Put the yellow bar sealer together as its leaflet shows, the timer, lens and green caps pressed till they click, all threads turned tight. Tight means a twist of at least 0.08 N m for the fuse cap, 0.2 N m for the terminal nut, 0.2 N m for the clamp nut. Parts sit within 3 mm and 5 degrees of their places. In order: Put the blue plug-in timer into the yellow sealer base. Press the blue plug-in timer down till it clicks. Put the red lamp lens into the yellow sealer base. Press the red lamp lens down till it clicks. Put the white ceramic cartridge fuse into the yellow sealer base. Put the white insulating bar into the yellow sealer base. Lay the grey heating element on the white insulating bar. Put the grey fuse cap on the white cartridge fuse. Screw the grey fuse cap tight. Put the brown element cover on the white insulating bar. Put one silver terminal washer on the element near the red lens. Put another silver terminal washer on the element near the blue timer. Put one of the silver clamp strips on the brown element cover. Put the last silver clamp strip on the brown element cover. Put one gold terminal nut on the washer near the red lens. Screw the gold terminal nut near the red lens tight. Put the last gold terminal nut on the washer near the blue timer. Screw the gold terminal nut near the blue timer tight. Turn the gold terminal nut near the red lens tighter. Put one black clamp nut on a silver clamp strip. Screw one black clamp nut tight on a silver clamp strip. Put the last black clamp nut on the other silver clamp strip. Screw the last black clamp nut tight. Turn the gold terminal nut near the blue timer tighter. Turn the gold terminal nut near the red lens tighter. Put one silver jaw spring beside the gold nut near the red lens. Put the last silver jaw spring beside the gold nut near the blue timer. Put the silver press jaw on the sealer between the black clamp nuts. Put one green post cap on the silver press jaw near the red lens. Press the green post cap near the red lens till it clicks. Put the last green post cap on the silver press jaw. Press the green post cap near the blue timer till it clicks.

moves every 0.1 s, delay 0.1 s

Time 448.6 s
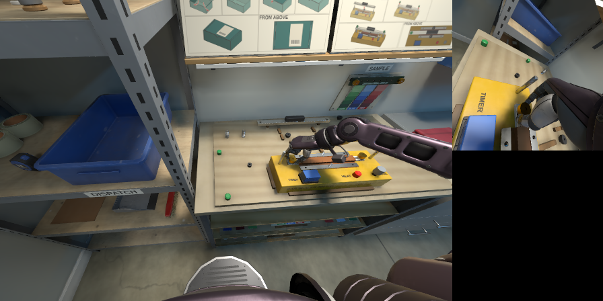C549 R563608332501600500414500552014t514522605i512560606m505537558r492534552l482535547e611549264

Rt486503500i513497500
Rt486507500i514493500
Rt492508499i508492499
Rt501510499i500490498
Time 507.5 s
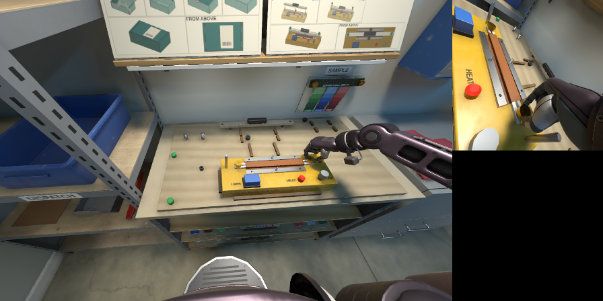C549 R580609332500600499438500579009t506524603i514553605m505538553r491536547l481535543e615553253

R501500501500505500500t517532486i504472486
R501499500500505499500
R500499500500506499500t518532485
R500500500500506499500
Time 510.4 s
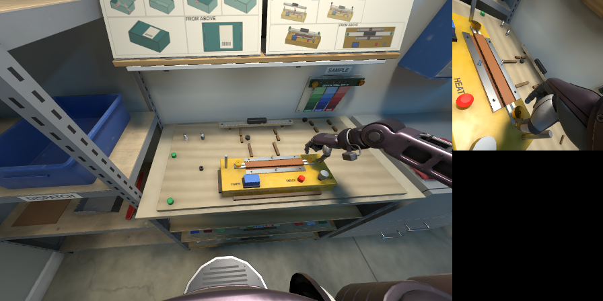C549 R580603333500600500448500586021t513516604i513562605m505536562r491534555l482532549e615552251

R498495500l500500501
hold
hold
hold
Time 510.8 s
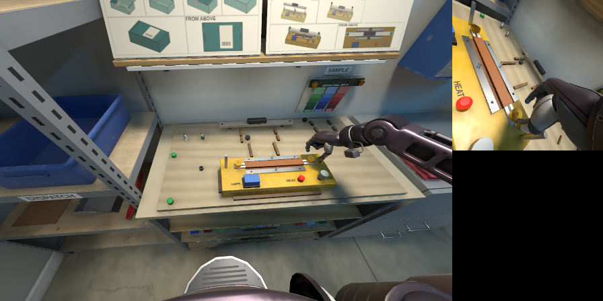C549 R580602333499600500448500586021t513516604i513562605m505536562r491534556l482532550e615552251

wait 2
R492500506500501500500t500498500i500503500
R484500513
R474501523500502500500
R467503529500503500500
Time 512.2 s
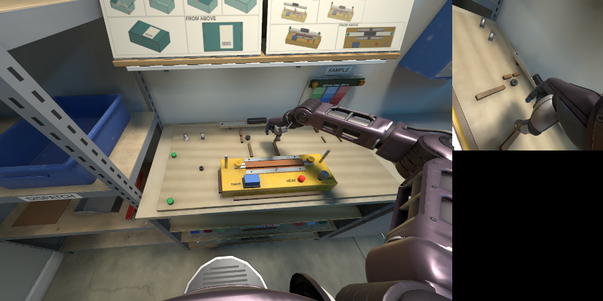C549 R545609365500600499457500590024t512514604i513565605m505536562r491534556l482532550e593555290

R462508533501503500500
R464508531501503500500
R470506525
R478505518501502500500
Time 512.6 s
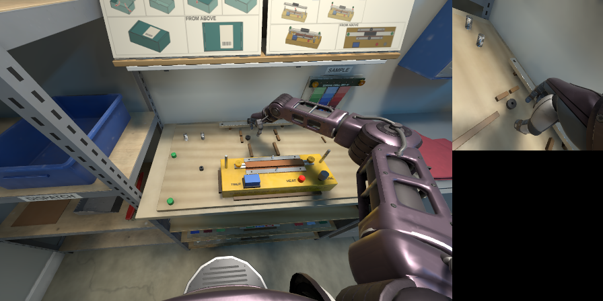C549 R532612377500600499460501592024t512514604i513565605m505536562r491534556l482532550e578558301

R488502510
hold
hold
hold
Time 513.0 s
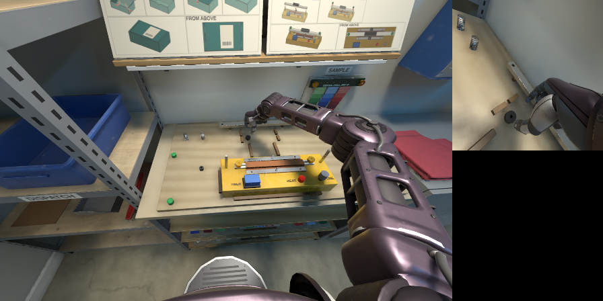C549 R529613380499600500461500592024t512514604i513565605m505536562r491534556l482532550e574558303

hold
R499500499500500499500
hold
R499499499
hold
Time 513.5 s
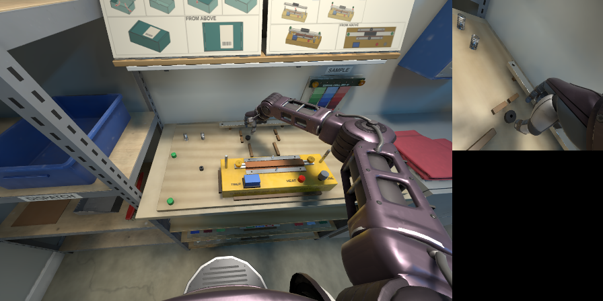C549 R529613380500600500461500592024t512514604i513565605m505536562r491534556l482532550e574558303

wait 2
R499507498
R499514498500499500500
R499521498
R499522498e497509500
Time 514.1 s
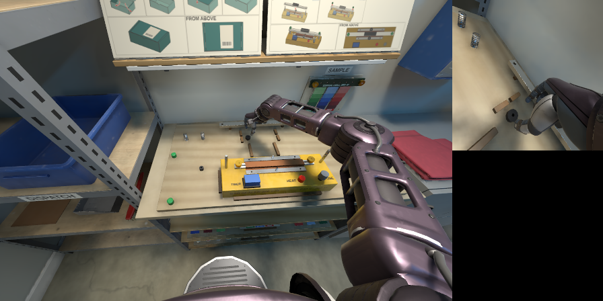C549 R529617380500600500460500592024t512514604i513565605m505536562r491534556l482532550e574561303

R498519498e497507500
R498514498e498505499
R499509499
R500507499
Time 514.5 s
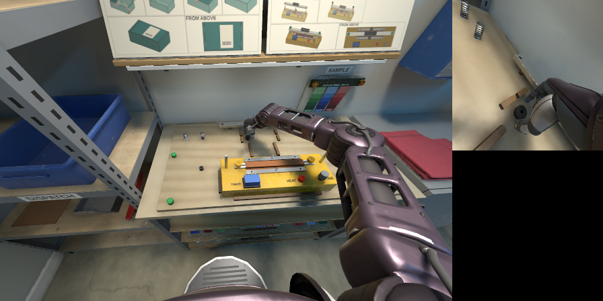C549 R528624380500600500460500592024t512514604i513565605m505536562r491534556l482532550e572563304

hold
hold
hold
hold
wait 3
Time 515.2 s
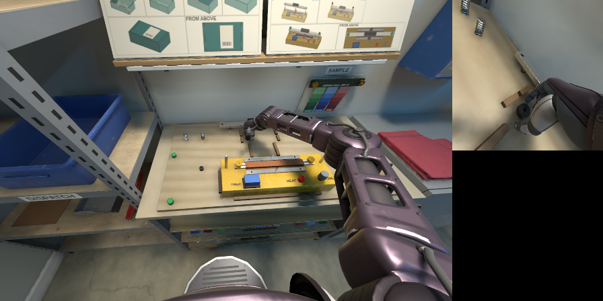C549 R529625380500600500460500592024t512514604i513565605m505536562r491534556l482532550e572564304

hold
Rt500505500i499495500
R499499499501500500500
Rt500505500i500495500
Rt500504500i500494500
Rt500503500i500494500
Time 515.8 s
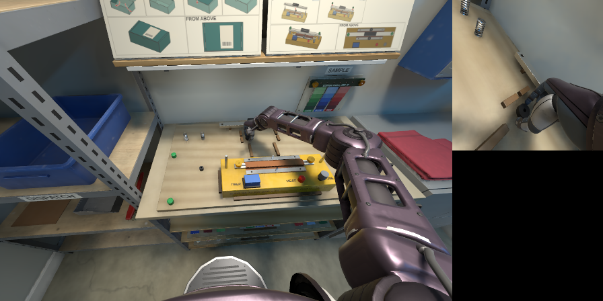C549 R529625380500600501460499592016t513520604i513559605m506536562r491534556l482532550e572564303

Rt500503500i500494500
Rt500504500i501494500
Rt500499500i500497500
Rt500504499i501494498r500500499
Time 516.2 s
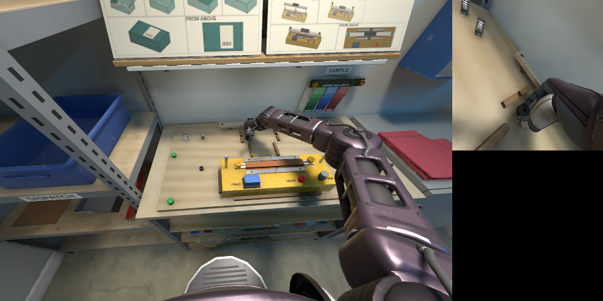C549 R529625380500600501460499592012t513521605i513555606m506536562r491534556l482532550e572564303

Rt501509498i501491497m500500498r500500498l501501498
Rt501512497i501490497m500500497r500500497
Rt501512497
Rm500500497r500500498l501500498
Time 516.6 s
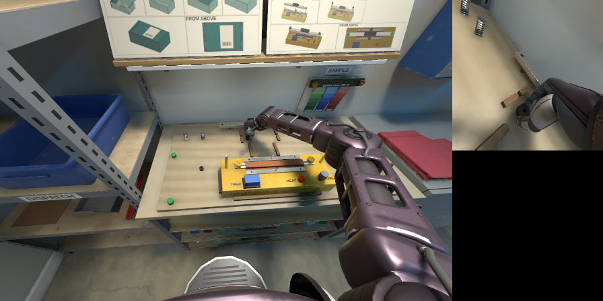C549 R529625380500600501460500592011t513522604i513554605m506536560r492534553l482533548e572564303

R499497498i502490497m500500497r500500498
R499494498i502489497r500500498l500500498
R500489499
R500485499t501510498m500500497r500500498l500500498
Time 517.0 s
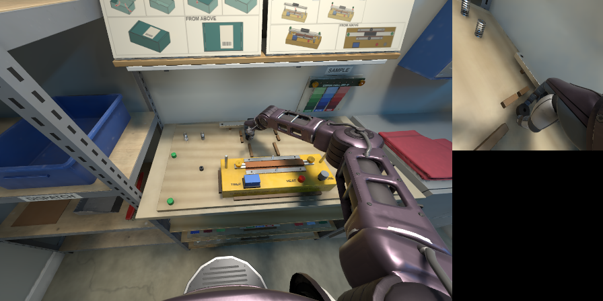C549 R529624380500600501460500592011t513522604i513554606m506537557r492533551l482533546e573563303

R500479495500498500500
R501473489500496500500
R506471478500492500500m500501498r500501498l500501498
R511475464499486500500
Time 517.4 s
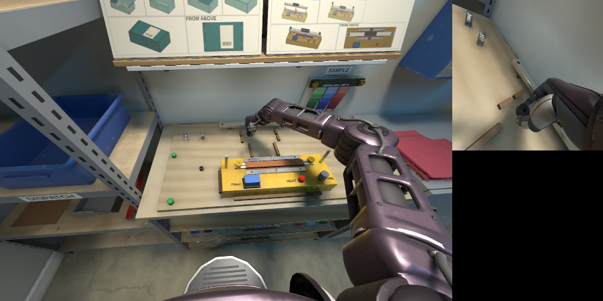C549 R530614376500600501456499590011t513522604i513553605m506537554r492534549l482533544e579559301

R515480453499482500500e540487475
R516483449499480500500
R516484447500479500500i501490497r500501499l500501499
R515484447500479500500
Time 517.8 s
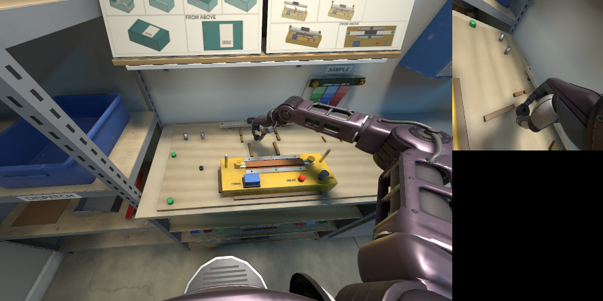C549 R536606357500600501434500575011t513522604i513553605m506538553r492534548l482534543e594554290

R515485447499479500500
R516486447499479500500
R516487447499479500500r500501499
R515489448499480500500e522494466
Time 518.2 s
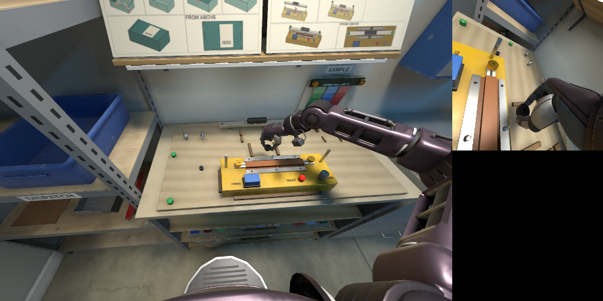C549 R542601337500600501416500555011t513522604i513553605m506538553r492535547l482535542e605553275

R513495456499482500500
R509504468499487500500
R505509480499492500500
hold
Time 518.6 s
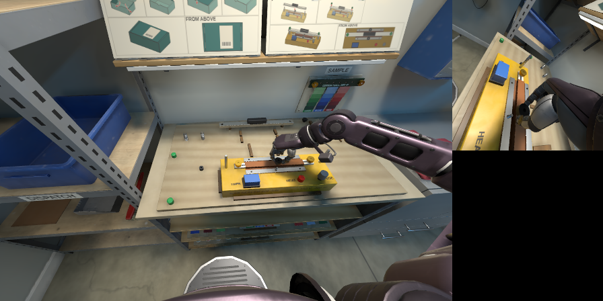C549 R546602324500600501408500538011t513522604i513553605m506538553r492536547l482535542e610553266

R500502498
R499500500499500499500
hold
hold
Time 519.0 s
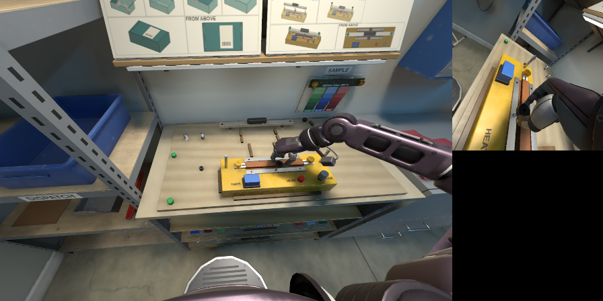C549 R546603323501600500407501537011t513522604i513553605m506538553r492536547l482535542e610553266

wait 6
R499500500
hold
hold
hold
R499501499
R499503500
R499505500
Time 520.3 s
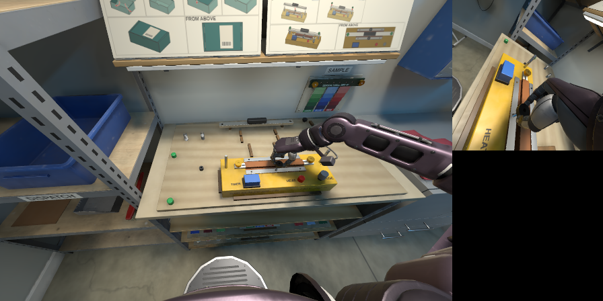C549 R546603323501600500407501537011t513522604i513553605m506538553r492536547l482535542e610553266

R498505501501500501500
R498505500
R499504500
R499504500
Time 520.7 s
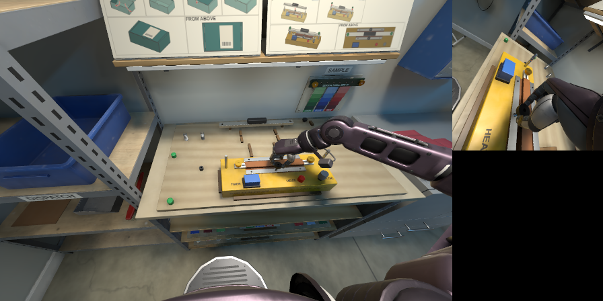C549 R546605323500600500407500537011t513522604i513553605m506538553r492536547l482535542e610554266

R499503500
R499503499
R499503499
R499503499
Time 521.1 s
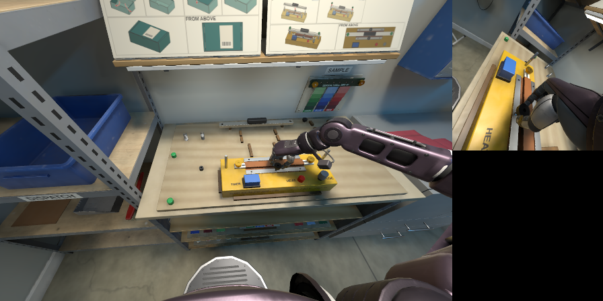C549 R546607324500600501407500537011t513522604i513553605m506538553r492536547l482535542e610554266

R499503500
R499503500
R499504499
R499503499
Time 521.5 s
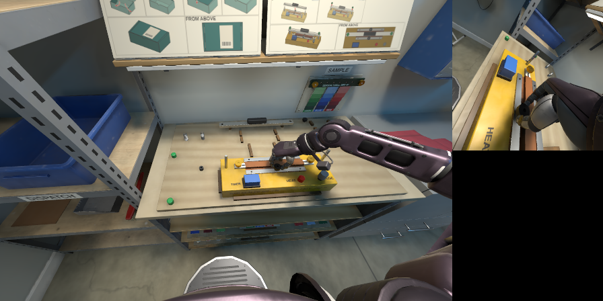C549 R546608324500600501407500537011t513522604i513553605m506538553r492536547l482535542e610555267

R499503499
R499500500
hold
hold
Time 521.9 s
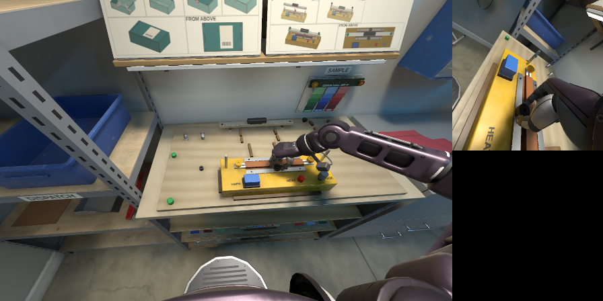C549 R546608324500600501407500537011t513522604i513553605m506538553r492536547l482535542e610555267

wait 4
Rt500500499i500500499m500500501r500500501l500500501
Rt500495500i500505500m500500502r500499502l500499502
Rt496496500i503504500m500500503
Rt491499500i509501500r500499502
Rt487504500i513496500m500500502r500500502l501500501
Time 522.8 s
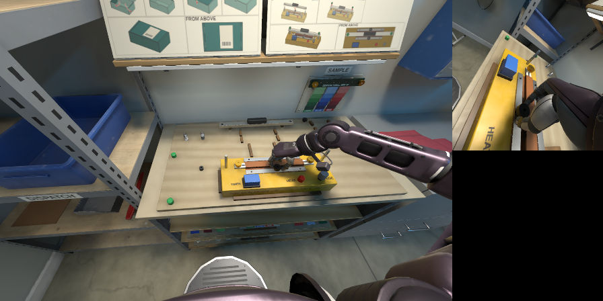C549 R546608324500600501407500537017t511518604i514557605m506537555r492535549l482534544e610555267

Rt487506500i512494500l501500501
Rt494508500i506493500m500500502
R499499499t502510500i498491499r500500501l500500501
Rt509512499i494488497
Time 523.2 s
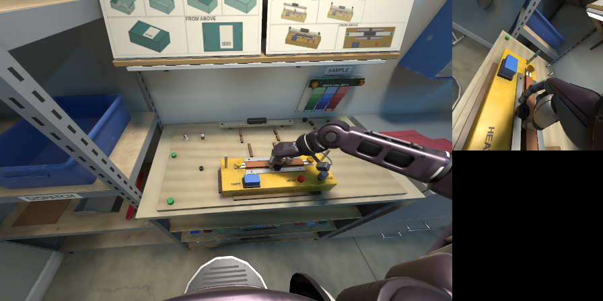C549 R546608324500600501407500537008t498524604i527551605m506537557r492535550l482534545e610555267

Rt511508500i493490497l500500501
hold
Rt510506499
Rt510507498i495491496
